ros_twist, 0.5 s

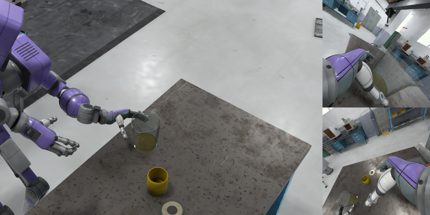R 505 -12 413, 1 79 -61, 95 -20 -25, 96, tips 15 -12 123, 21 106 124, 4 106 125, -13 107 122. L 470 401 72, 94 2 -33, 2 -100 0, 96, tips 15 25 116, 21 -119 116, 4 -118 118, -13 -119 114. Camera 1284 -637 1471, -40 60 -69, 80 60 5

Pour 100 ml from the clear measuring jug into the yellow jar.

right_twist: {linear: {x: 0.000, y: 0.000, z: 0.000}, angular: {x: 0.00, y: 0.00, z: 0.00}}
right_gripper: {position: 0.096}
right_thumb: {thumb_x: 0.000, thumb_y: 0.000, thumb_z: 0.000}
right_index: {index_x: 0.000, index_y: 0.000, index_z: 0.000}
right_middle: {middle_x: 0.000, middle_y: 0.000, middle_z: 0.000}
right_ring: {ring_x: 0.000, ring_y: 0.000, ring_z: 0.000}
left_twist: {linear: {x: -0.082, y: 0.025, z: 0.070}, angular: {x: 0.04, y: 0.27, z: -0.32}}
left_gripper: {position: 0.096}
left_thumb: {thumb_x: 0.000, thumb_y: 0.009, thumb_z: -0.005}
left_index: {index_x: 0.000, index_y: -0.008, index_z: -0.006}
left_middle: {middle_x: 0.000, middle_y: -0.007, middle_z: -0.005}
left_ring: {ring_x: 0.000, ring_y: -0.008, ring_z: -0.007}
